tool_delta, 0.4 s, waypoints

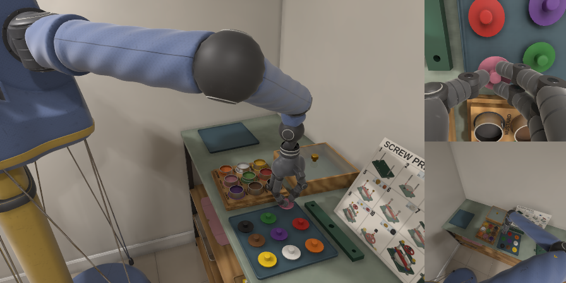R 215 685 832, 0 100 0, -97 0 -23, 5, tips 0 -19 176, 15 10 177, -15 8 177. Camera 749, -3 47 88, 100 6 0

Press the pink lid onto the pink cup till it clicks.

R445539450500500500495t500506498i500495498m500496499
